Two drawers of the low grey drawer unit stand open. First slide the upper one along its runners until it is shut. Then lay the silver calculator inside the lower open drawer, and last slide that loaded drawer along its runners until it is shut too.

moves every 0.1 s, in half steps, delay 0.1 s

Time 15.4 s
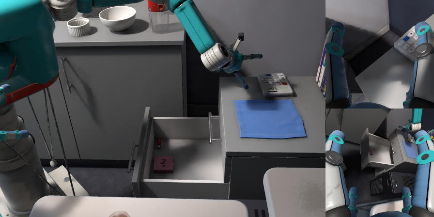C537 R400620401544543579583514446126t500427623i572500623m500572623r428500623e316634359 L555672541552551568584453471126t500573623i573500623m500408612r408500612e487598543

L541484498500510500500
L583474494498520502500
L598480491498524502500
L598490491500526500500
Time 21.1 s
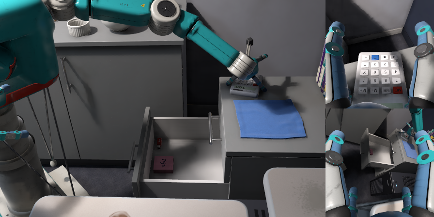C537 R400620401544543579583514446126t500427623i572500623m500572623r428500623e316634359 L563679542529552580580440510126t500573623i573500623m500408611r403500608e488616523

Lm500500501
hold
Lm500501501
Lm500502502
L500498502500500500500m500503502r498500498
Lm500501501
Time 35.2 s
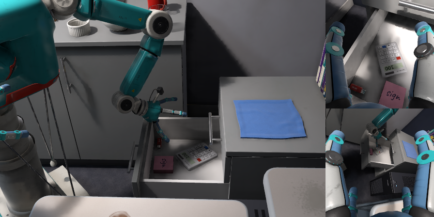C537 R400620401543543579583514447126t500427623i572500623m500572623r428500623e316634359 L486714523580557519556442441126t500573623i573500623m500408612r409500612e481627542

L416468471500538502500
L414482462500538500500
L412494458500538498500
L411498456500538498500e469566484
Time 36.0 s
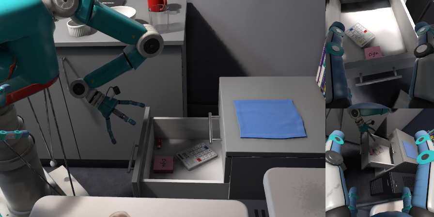C537 R400620401543543579583514447126t500427623i572500623m500572623r428500623e316634359 L448709505576559473516442420126t500573623i573500623m500409612r409500612e469648540

L429556466500534500500e440552523
L450578476500524500500e439546531
L472596486500514500500e443540521
L489604494
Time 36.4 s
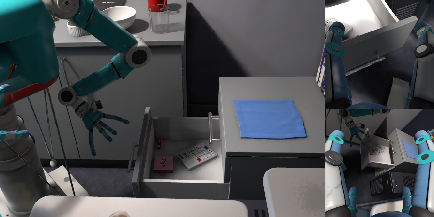C537 R400620401543543579583514446126t500427623i572500623m500572623r428500623e316634359 L435723498570558458499443418126t500573623i573500623m500409612r409500612e456659545

L500606498
L514598501
L529580500498496500500
L547548499498490498500
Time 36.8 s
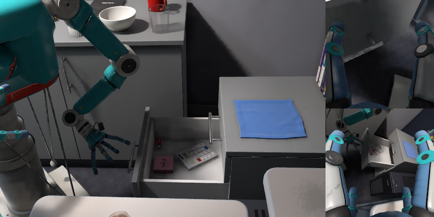C537 R400620401544543579583514446126t500427623i572500623m500572623r428500623e316634359 L436745498569558457498442418126t500573623i573500623m500409612r409500612e448666541

L561518500498488498500
L578504497498486498500
L593500492499486496500
L610498489499486496500
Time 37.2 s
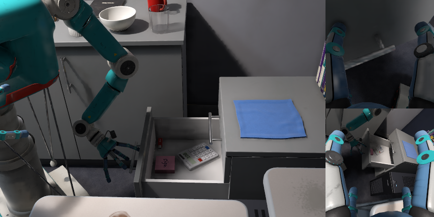C537 R400620401544543579583514446126t500427623i572500623m500572623r428500623e316634359 L450750497575555463504441419126t500573623i570500625m500409612r409500612e451664540

L614498490498486498500
L613498488498486498500e538478481
L615498488499486496500e533480476
L615496488497486495500
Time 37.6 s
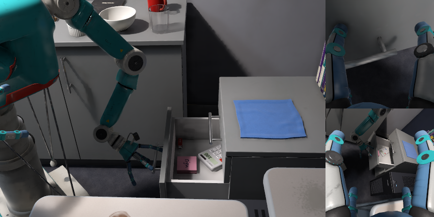C537 R400620401544543579583514446126t500427623i572500623m500572623r428500623e316634359 L473751494580553471511440421126t500573623i570500625m500409612r409500612e458660536

L615496488497486495500
L615496488499486496500
L613496488499486496500
L610494489499486496500
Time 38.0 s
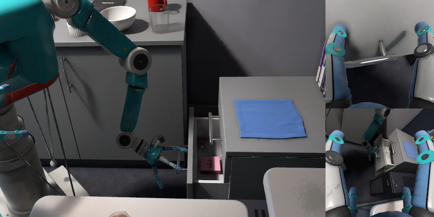C537 R400620401544543579583514446126t500427623i572500623m500572623r428500623e316634359 L497751491584549479517438423126t500573623i569500625m500409612r409500612e462658530

L602494490499488496500
L583496492498490498500
L562496494500494498500
L542496496500496500500
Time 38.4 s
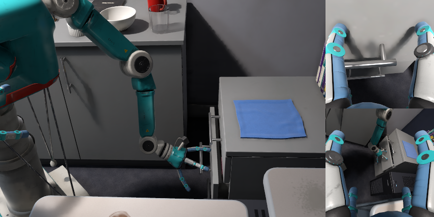C537 R400620401544543579583514446126t500427623i572500623m500572623r428500623e316634359 L517751490587547486522437425126t500573623i571500624m500409612r409500612e462659523

L529496498
L511498498
hold
hold
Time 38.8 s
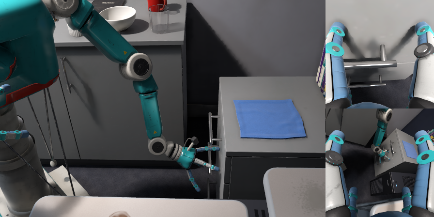C537 R400620401544543579583514446126t500427623i572500623m500572623r428500623e316634359 L522751489587547487523437426126t500573623i573500624m500409612r409500612e462659521

hold
L467492504m500519511r519500512
L436484506
L421474507502500502500r515500509
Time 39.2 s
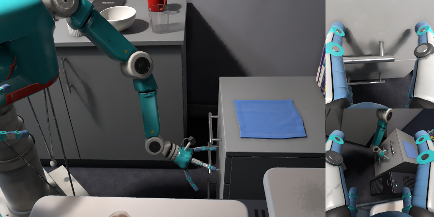C537 R400620401544543579583514446126t500427623i572500623m500572623r428500623e316634359 L515749490587547487523437426126t500573623i573500624m500421620r421500620e463658525

L422464505501500504500
L419454506501502506500e523470539
L419446506502502509500
L419444506502500511500
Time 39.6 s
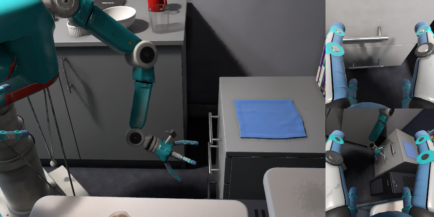C537 R400620401543543579583514447126t500427623i572500623m500572623r428500623e316634359 L498740491585552487525440425126t500573623i573500624m500427623r427500623e468651534

L425448506502500511500
L453466503
hold
hold
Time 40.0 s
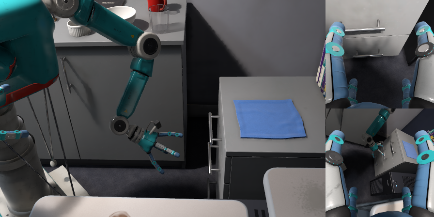C537 R400620401544543579583514447126t500427623i572500623m500572623r428500623e316634359 L487733492582556488528442424126t500573623i573500624m500427623r427500623e469648538

L500498500
hold
hold
hold
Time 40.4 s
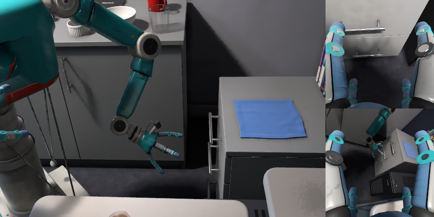C537 R400620401544543579583514446126t500427623i572500623m500572623r428500623e316634359 L487733492582556488528442424126t500573623i573500624m500427623r427500623e469648538

hold
hold
hold
hold
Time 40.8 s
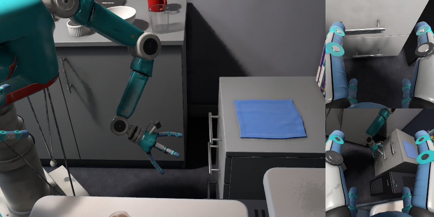C537 R400620401544543579583514446126t500427623i572500623m500572623r428500623e316634359 L487733492582556488528441424126t500573623i573500624m500427623r427500623e469648538

done
